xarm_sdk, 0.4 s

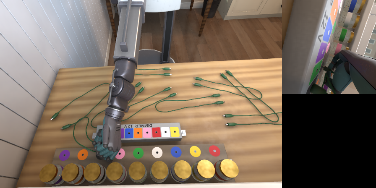R 906 -45 51, 56 -69 -46, 78 62 0, 0, tips 16 36 105, 20 57 104, 7 32 69, -8 28 63, -17 31 55. Base. Camera 1004 143 582, -55 -11 -83, -13 99 -5
arm.set_servo_cartesian([906.4, -45.4, 51.0, 179.4, 62.9, 128.1])
arm.set_gripper_position(0)
arm.move_thumb(16.3, 36.2, 105.2)
arm.move_index(19.5, 56.6, 103.6)
arm.move_middle(6.9, 32.3, 69.3)
arm.move_ring(-7.9, 28.3, 63.5)
arm.move_little(-16.9, 31.3, 55.5)
base.move(0.0, 0.0, 0.0)

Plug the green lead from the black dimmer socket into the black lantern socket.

arm.set_servo_cartesian([904.0, -45.3, 46.9, 179.5, 62.9, 128.1])
arm.move_thumb(19.9, 56.3, 91.1)
arm.move_index(23.1, 38.4, 90.5)
arm.move_middle(6.9, 32.3, 70.2)
arm.move_ring(-8.2, 28.4, 61.5)
arm.move_little(-16.8, 31.2, 57.3)
base.move(0.1, 0.2, 0.0)
